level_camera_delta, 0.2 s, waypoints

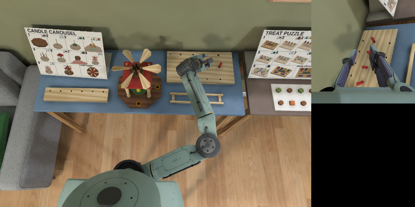R 275 1043 618, 56 63 54, 28 47 -84, 36. Base. Camera 1236, 0 94 33, 100 0 0

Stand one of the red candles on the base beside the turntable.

R540540510484476467500 B500500500
